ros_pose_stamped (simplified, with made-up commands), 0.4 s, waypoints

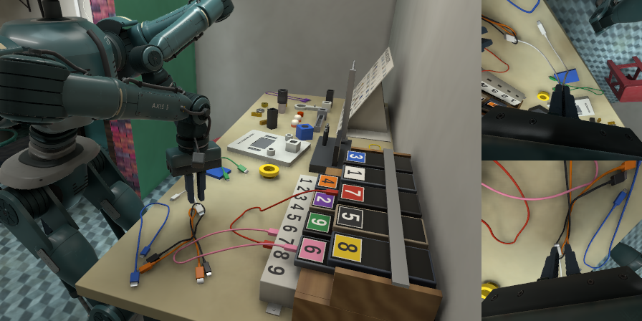R 424 -96 67, -1 0 -100, -71 -71 0, 13. L 321 61 149, 28 24 -93, -65 76 0, 3. Base. Camera 735 -716 503, -28 85 -45, 95 32 1
right_pose: {position: {x: 0.4238, y: -0.0962, z: 0.0674}, orientation: {x: 0.924, y: -0.383, z: -0.002, w: 0.001}}
right_gripper: {position: 0.0130}
left_pose: {position: {x: 0.3213, y: 0.0605, z: 0.1494}, orientation: {x: -0.340, y: 0.921, z: 0.063, w: 0.177}}
left_gripper: {position: 0.0026}
base: {forward: 0.0000, left: 0.0000, turn_left: 0.000}

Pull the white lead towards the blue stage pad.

right_pose: {position: {x: 0.4269, y: -0.0963, z: 0.0555}, orientation: {x: 0.856, y: -0.517, z: -0.002, w: 0.001}}
left_gripper: {position: 0.0000}
base: {forward: 0.0001, left: 0.0000, turn_left: 0.000}
